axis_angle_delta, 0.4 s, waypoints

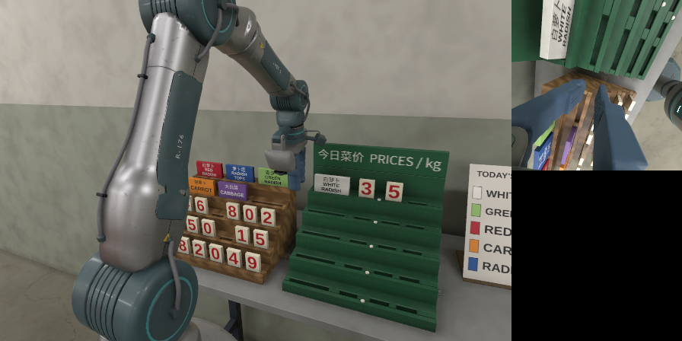R 574 -43 232, 11 -1 -99, -99 1 -11, 20. Base. Camera -222 -318 593, 84 42 -35, 42 -90 -6

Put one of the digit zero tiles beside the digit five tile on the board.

position: -3.4 13.4 -4.9; rotation: 0.13 0.99 -0.09 3.0; gripper: 1.9
base: 0.0 0.0 0.0
